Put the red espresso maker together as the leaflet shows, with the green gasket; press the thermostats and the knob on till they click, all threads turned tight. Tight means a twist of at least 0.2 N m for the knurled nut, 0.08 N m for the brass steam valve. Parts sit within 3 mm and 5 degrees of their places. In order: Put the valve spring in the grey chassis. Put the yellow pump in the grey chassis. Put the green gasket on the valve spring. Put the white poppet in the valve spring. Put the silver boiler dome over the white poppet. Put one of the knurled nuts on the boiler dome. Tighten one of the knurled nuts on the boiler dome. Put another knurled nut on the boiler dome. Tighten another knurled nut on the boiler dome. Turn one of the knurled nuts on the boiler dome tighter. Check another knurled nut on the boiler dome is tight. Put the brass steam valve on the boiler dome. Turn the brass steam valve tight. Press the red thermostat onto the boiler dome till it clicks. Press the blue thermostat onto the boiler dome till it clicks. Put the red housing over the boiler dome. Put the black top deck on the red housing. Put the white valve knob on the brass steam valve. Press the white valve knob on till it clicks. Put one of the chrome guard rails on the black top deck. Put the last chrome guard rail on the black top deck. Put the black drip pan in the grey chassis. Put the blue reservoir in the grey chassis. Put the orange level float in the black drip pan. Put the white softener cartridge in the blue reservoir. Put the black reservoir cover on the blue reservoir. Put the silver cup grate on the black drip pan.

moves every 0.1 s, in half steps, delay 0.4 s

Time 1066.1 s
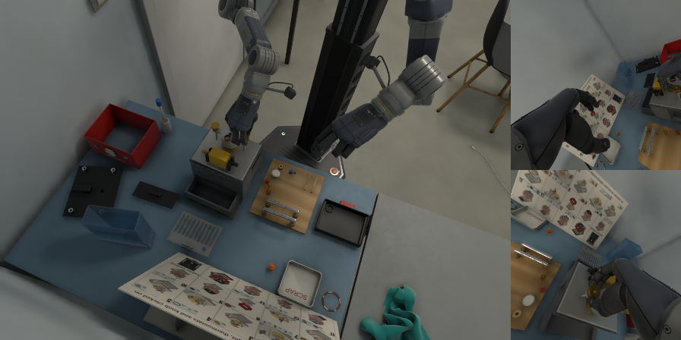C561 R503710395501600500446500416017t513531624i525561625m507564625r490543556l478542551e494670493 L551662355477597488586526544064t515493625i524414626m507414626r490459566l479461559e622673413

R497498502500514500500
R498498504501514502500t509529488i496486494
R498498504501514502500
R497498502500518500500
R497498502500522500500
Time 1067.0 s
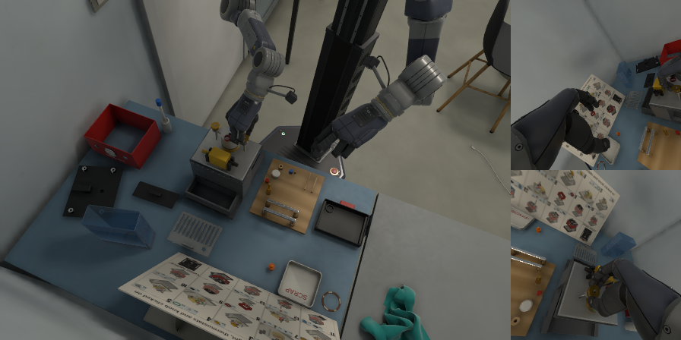C561 R503710395500600500434500425017t512531624i525561625m507564625r490543556l478542551e496670490 L551662355477597488586526544064t515493625i524414626m507414626r490459566l479461559e622673413

R498498501500500500500t504508498i499496499m499496499
Rt500499500i500501500m500501500
R499500503500500500500t500498500i500502500m500502500
Rt501498500i500504500m501504500
R501500502500498500500t501497500i500504500m500505500
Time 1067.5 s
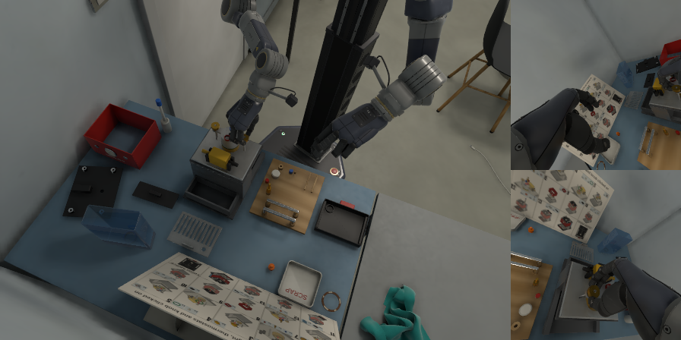C561 R503710395500600500431500428018t511530624i525561625m507564625r490543556l478542551e496670489 L551662355477597488586526544064t515493625i524414626m507414626r490459566l479461559e622673413

R502498503500492500500t503496500i500505500m500503500r500498503l500498504
R502498503500482500500t503497500i499504500m499501500r500497504l500499503
R502500503500462500500r500499505l501498506e483498523
R500500504500440500500t501500500r500499503l501500503
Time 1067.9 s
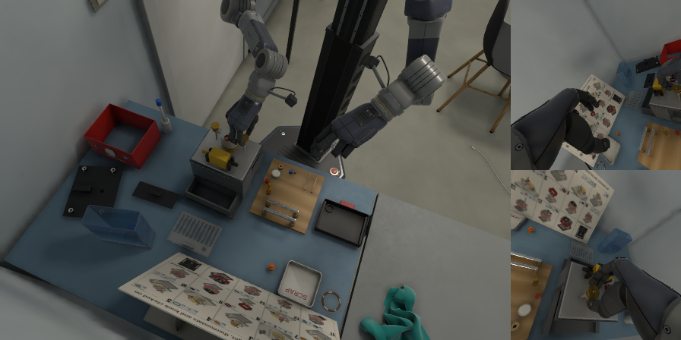C561 R502710395500600500432500427026t512526624i525566625m507568625r490543556l478542551e496670489 L551662355477597488586526544064t515493625i524414626m507414626r490459566l479461559e622673413

R498498505499430498500t501501500l500500503
R500498504499434498500r500500502l500500502e458480524
R499498503500460500500r500500502
Rr500500502
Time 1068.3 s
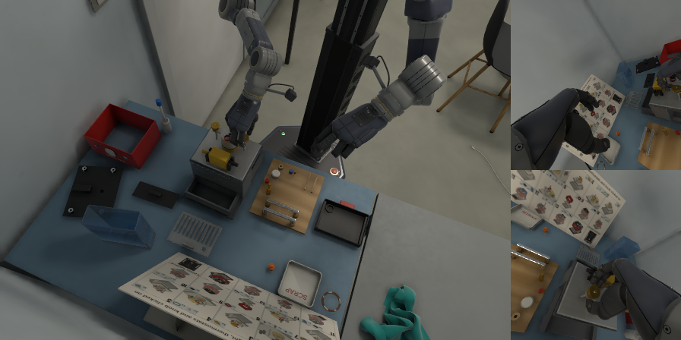C561 R503710395500600501455500411030t514524624i524569625m506569625r490541561l478540556e493670494 L551662355477596488586526544064t515493625i524414626m507414626r490459566l479461559e622673413

R501498502499498498500r500500502l501500501
Rr500500502
Rr500500502
Rt500504500i500497500m500497500l500499501
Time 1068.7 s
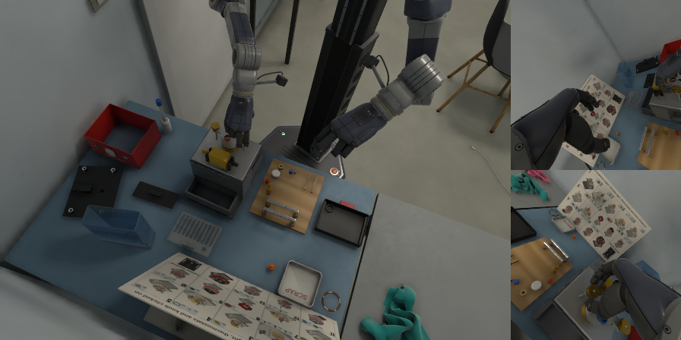C561 R502710395500600501485501401029t515525624i524569625m506569625r490540564l478540558e487667497 L551662355477597488586526544064t515493625i524414626m507414626r490459566l479461559e622673413

Rt500505500i500496500m500496500
R501500502m500496500
Rt500504500i500496500m500496500
Rt500499500i500496500m500496500
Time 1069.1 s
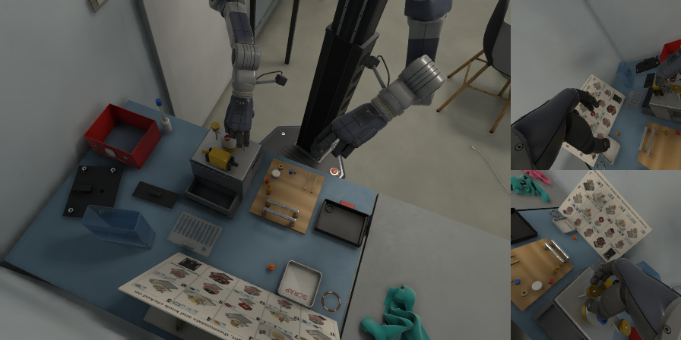C561 R502710395501600500485500401026t515527624i524567625m506567625r490540566l479539559e487667497 L551662355477597488586526544064t515493625i524414626m507414626r490459566l479461559e622673413

Ri500498500m500501500
Rt501511497i499496499m500496498r500500499l501500499
Rt502523493i498492497m499491496r500500497l501500497
Rt503526491i498489496m499488495
Rt502520494i499491497m500491497r500500497l501500497
Ri499490497m500490497r500500497l501500497
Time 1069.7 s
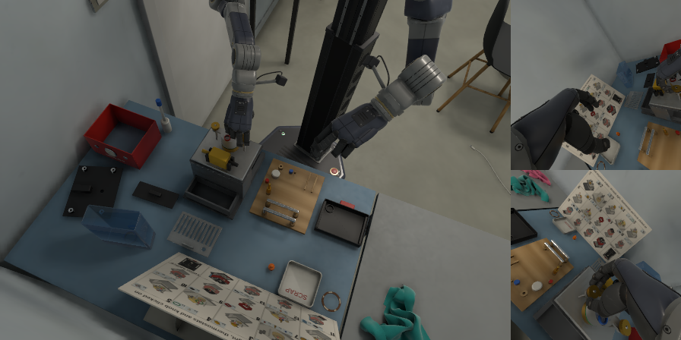C561 R502710395501600500485500401020t515529624i524563625m506564625r490540565l479539559e487667497 L551662355477597488586526544064t515493625i524414626m507414626r490459566l479461559e622673413

Rt503522493i498489497m500489496
R501498502500502500500t503523491i498489496r500500497l500500498
Rm499489495r500501497l500500498
Rt504524491m499488495l500501498
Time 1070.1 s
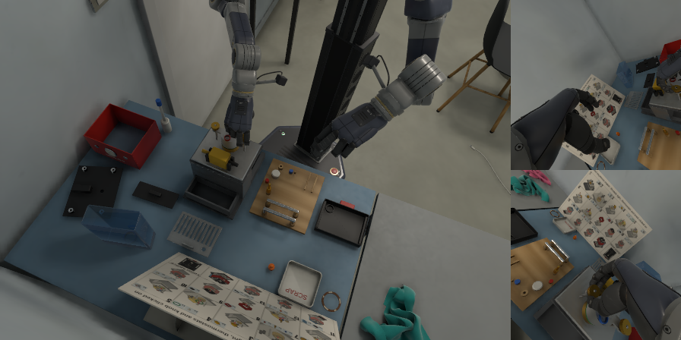C561 R502710395501600500485500401018t514531624i524563625m506564625r490540562l479539556e487667497 L551662355477597488586526544064t515493625i524414626m507414626r490459566l479461559e622673413

Ri498489496r500501498l500501498
Rt504527489i498487495m500487494r500501498
Rt504528489l500501499
R499498503500504500500r500501499
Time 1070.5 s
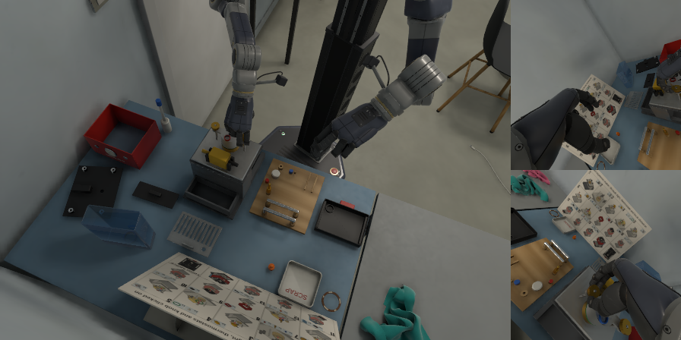C561 R503710395501600500485500401017t514531624i524563625m505563625r490541557l479540552e487667497 L551662355477597488586526544064t515493625i524414626m507414626r490459566l479461559e622673413

R499498503500512500500i498487496r499501499l500501499
R501498502500522500500
R501498502500526500500
R501498502498524501500
R499498503498514501500
Rt509528489m499486494r500501499l500501500
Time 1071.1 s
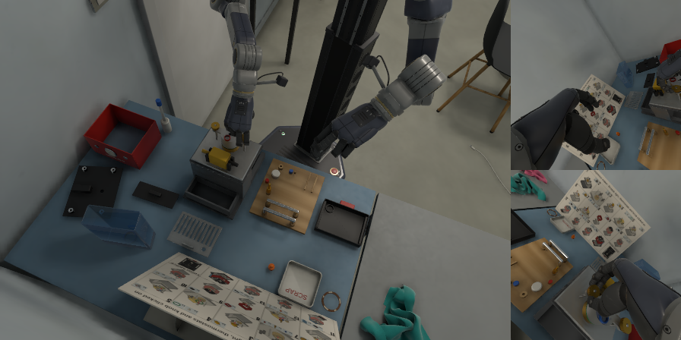C561 R502710395501600500478501402017t513531624i524562625m506563625r490542556l478541551e489668497 L551662355477597488586526544064t515493625i524414626m507414626r490459566l479461559e622673413

hold
hold
R498498501500508500500
R498498501500514500500
